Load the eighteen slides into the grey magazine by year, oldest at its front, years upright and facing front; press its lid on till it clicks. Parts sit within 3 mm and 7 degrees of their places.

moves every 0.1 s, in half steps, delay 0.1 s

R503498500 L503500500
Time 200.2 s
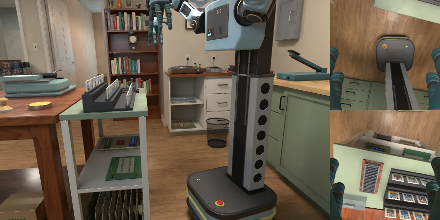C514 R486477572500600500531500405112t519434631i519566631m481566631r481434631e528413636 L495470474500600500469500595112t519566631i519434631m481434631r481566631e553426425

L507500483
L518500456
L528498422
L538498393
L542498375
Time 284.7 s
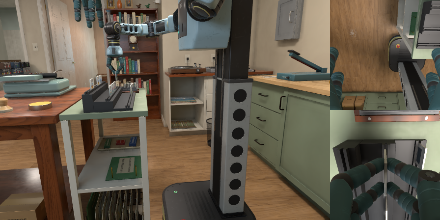C514 R433515550500600499599500510000t519495630i519507631m481507631r481494631e481456607 L446470419500600500490500599112t519566631i519434631m481434631r481566631e508433377

R518530627
R516524606
R512518580
R507510544
hold
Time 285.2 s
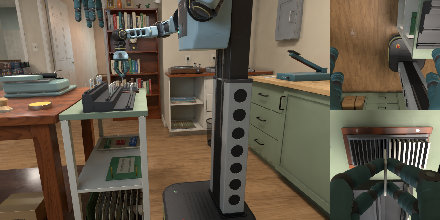C514 R436521574500600500599500510000t519495630i519507631m481507631r481494631e497456617 L446469419500600500490500599112t519566631i519434631m481434631r481566631e508433377

hold
Rt500522487
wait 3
R503498498
R502498496
hold
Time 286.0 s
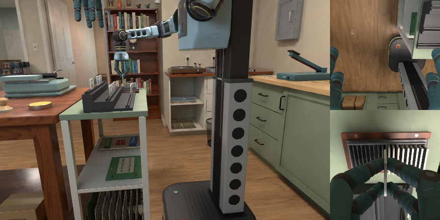C514 R436521575500600500599500510000t519495630i519507631m481507631r481494631e499455618 L446470419500600500490500599112t519566631i519434631m481434631r481566631e508433377

hold
hold
R503520500497498500500
R501538502496496498500
R501544502
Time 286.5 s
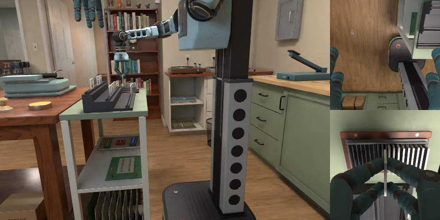C514 R436523574500600499599500511000t519495630i519507631m481507631r481494631e498456618 L446470419500600500490500599112t519566631i519434631m481434631r481566631e508433377

R501536502
R502526499
R502518499
hold
hold
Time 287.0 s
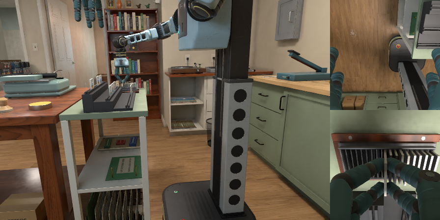C514 R436530575501600498599499512000t519495630i519507631m481507631r481494631e497457617 L446470419500600500490500599112t519566631i519434631m481434631r481566631e508433377

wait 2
R503500500t500511495i500481490m500482490r500518490
Rt500499500i500499500m500499500r500499500
Rt500498500i500502500m500502500r500498500
R502498496t500496500i500504500m500504500r500496500
R502488479t500493500i500508500m500508500r500493500
R503476456t500492500i500508500m500508500r500492500
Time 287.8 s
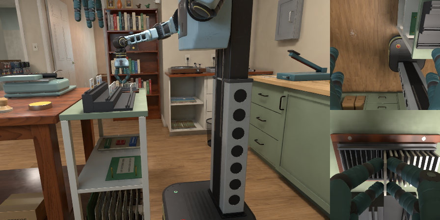C514 R436531574501600498599499512002t519491631i519510631m481509631r481491631e497458617 L446470419500600500490500599112t519566631i519434631m481434631r481566631e508433377

R504468422t500495500i500505500m500505500r500495500e460498481
R504468394e443498471
R504470377
R504472370
R506472369500502500500
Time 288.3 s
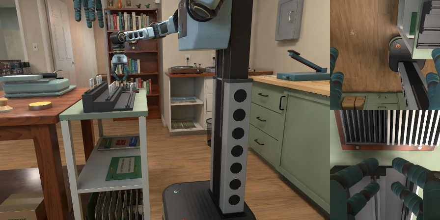C514 R436525557501600499599499512016t519484631i519516631m481516631r481484631e488457612 L446470419500600500490500599112t519566631i519434631m481434631r481566631e508433377

R509474369
R507474371
R507474371500500503500
R506474369e428496404
R506476369e434492399
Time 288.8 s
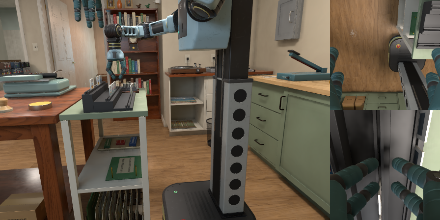C514 R437519528501600500599499511016t519484631i519516631m481516631r481484631e471459597 L446470419500600500490500599112t519566631i519434631m481434631r481566631e508433377

R506482369
R506494376500500500500
R507514402
R506530435
R503528469
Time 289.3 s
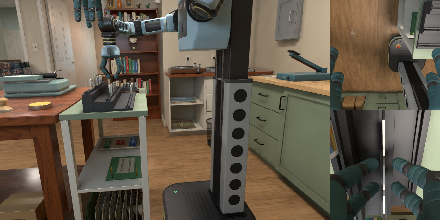C514 R439517500500600501599500511016t519484631i519516631m481516631r481484631e459458574 L446470419500600500490500599112t519566631i519434631m481434631r481566631e508433377

R501516492
hold
hold
hold
hold
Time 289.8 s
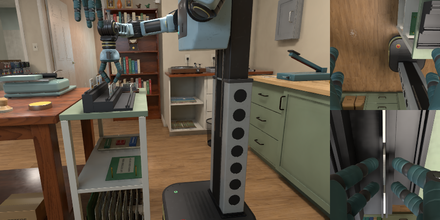C514 R439520496500600500599500511016t519484631i519516631m481516631r481484631e458460570 L446470419500600500490500599112t519566631i519434631m481434631r481566631e508433377

hold
hold
R501500504
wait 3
R501516502t500504500i500495500m500495500r500505500
R501532502500502500500
